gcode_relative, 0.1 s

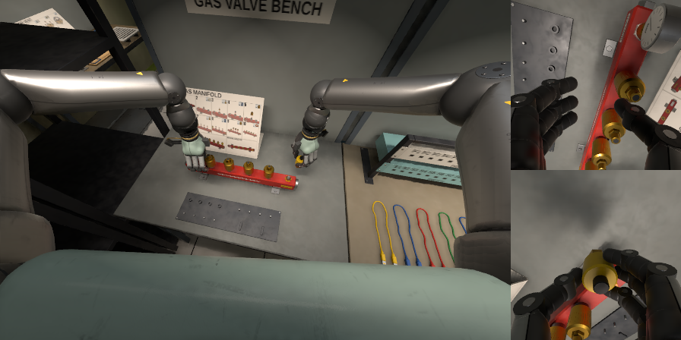R 578 -168 145, -1 2 -100, -81 -59 0, 32, tips 0 -22 145, 23 17 145, 0 28 148, -23 13 145. L 523 233 180, 0 0 -100, 100 0 0, 41, tips 0 31 145, 23 -29 147, 0 -28 146, -23 -29 146. Base. Head 2 57. Camera 127 3 748, 54 2 -84, 4 -100 0

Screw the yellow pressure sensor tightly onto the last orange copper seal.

T1 G91 G1 X-16.7 Y13.2 Z5.3 A0.0 B0.0 C0.0 S17.1
T1 M100 (thumb) 0.0 -1.8 0.2
T1 M100 (middle) 0.0 2.2 0.5
T2 G91 G1 X0.0 Y0.0 Z0.0 A0.0 B0.0 C0.0 S41.2
